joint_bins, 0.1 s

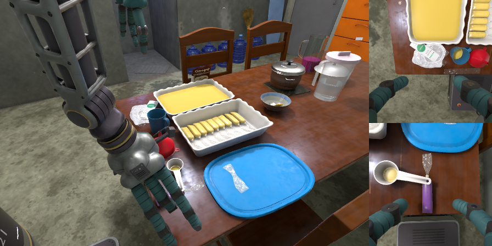R joints -29 55 -5 128 -114 28 -133, 551 18 86, 34 -6 -94, -1 -100 6, 99, tips 0 -65 232, 37 163 208, 0 62 234, -37 164 207. L joints 9 29 -22 81 -8 62 66, 670 566 376, 0 0 -100, 0 -100 0, 100, tips 0 66 232, 37 -161 210, 0 -62 234, -37 -161 210. Torso joints 162. Camera 462 -353 619, 33 73 -60, 90 -43 -3

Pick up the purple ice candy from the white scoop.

130 129 129 129 124 129 131 126 128 128 128 128 128 128 128 128 128 128 128 128 128 128 128 128 128 128 128 126 128 128 128 128 128 128 128 128 128 128 128 128 128
